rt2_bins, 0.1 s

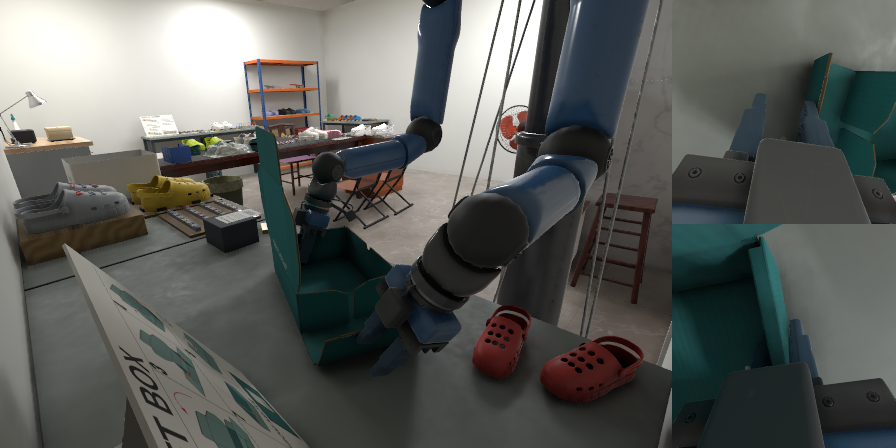R 504 -118 27, 37 0 -93, 1 -100 0, 13. L 497 298 66, 38 -37 -85, 2 -91 41, 36. Base. Camera 654 641 387, -29 -89 -34, -95 32 -4

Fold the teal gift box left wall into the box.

0 128 128 128 128 128 128 230 128 117 134 115 127 129 97 128 128 128
